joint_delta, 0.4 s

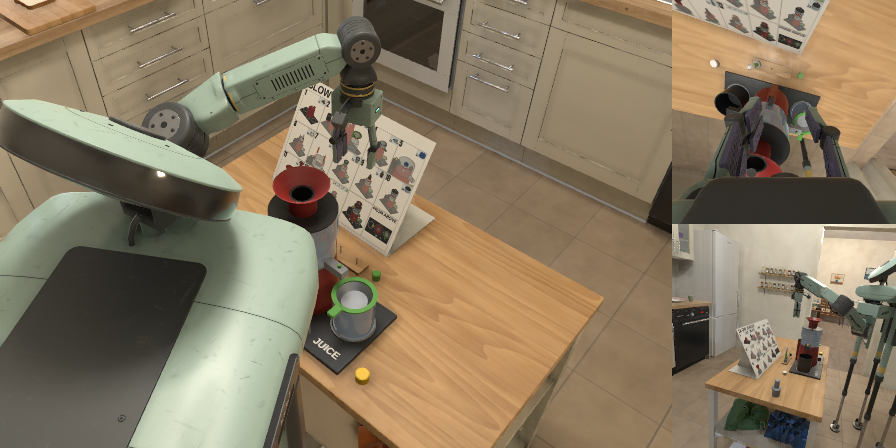R joints -32 114 68 92 64 109 127, 665 -158 340, -1 0 -100, -29 -96 0, 56. Torso joints 618. Base. Camera -307 -308 1100, 70 14 -70, 19 -98 -1

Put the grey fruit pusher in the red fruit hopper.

R566438615448494498521488 B500500500
